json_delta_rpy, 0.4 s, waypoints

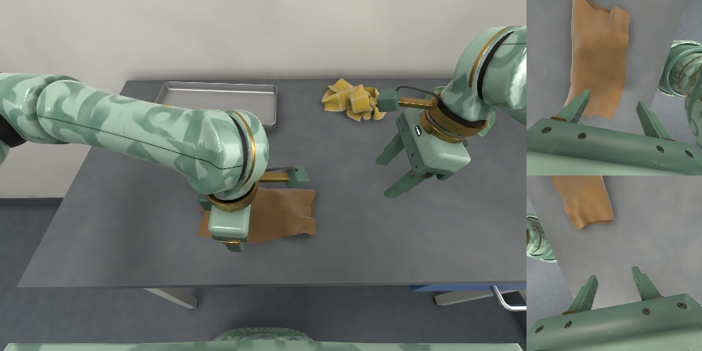R 401 -224 969, 2 17 -98, 100 -7 1, 61. L 330 40 932, 9 0 -100, -99 7 -9, 82. Base. Head 0 55. Camera 156 0 1317, 57 0 -82, 0 -100 0

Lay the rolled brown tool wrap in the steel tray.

{"right": {"position": {"x": 0.1, "y": -0.2, "z": -0.1}}, "left": {"position": {"x": 58.0, "y": -27.7, "z": 3.0}, "rotation": {"roll": 0.2, "pitch": 5.4, "yaw": -1.5}, "grip": 0.89}, "base": {"forward": -0.2, "left": 0.0, "turn_left": 0.0}}
